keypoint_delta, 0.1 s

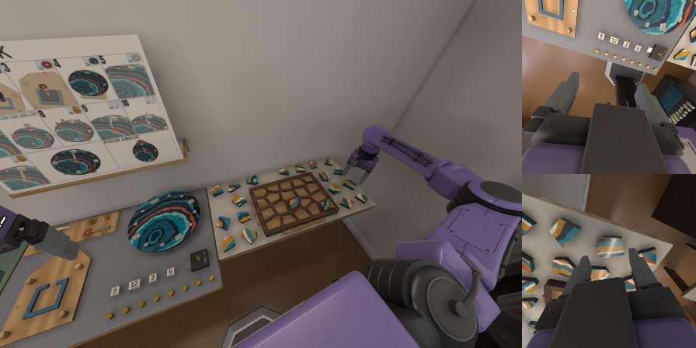R 413 568 525, 0 100 0, 74 0 -67, 63. L -388 319 93, 0 100 0, 90 0 43, 94. Base. Camera 631, 0 72 69, 100 0 0

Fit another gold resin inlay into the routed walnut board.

R501509500500500500500500500 L500500500 B500500500
